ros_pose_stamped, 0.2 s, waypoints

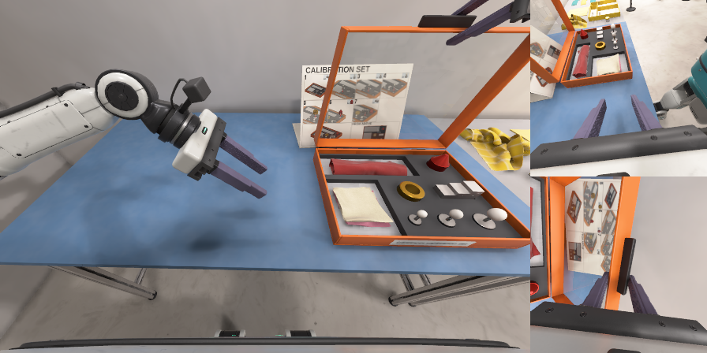R 695 -460 398, 78 -1 -62, 62 -1 78, 45. L 404 12 178, -1 -71 -71, -100 2 0, 59. Base. Head 0 48. Camera 149 0 472, 67 0 -74, 0 -100 0
right_pose: {position: {x: 0.6950, y: -0.4603, z: 0.3980}, orientation: {x: 0.643, y: 0.631, z: 0.307, w: 0.308}}
right_gripper: {position: 0.0449}
left_pose: {position: {x: 0.4038, y: 0.0117, z: 0.1784}, orientation: {x: 0.646, y: -0.661, z: 0.268, w: 0.272}}
left_gripper: {position: 0.0586}
base: {forward: 0.0000, left: 0.0000, turn_left: 0.000}
head: {pan: -0.001, tilt: 0.836}

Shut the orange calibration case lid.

right_pose: {position: {x: 0.6897, y: -0.4612, z: 0.3973}, orientation: {x: 0.644, y: 0.636, z: 0.297, w: 0.304}}
right_gripper: {position: 0.0425}
left_pose: {position: {x: 0.4041, y: 0.0114, z: 0.1784}, orientation: {x: 0.646, y: -0.661, z: 0.268, w: 0.272}}
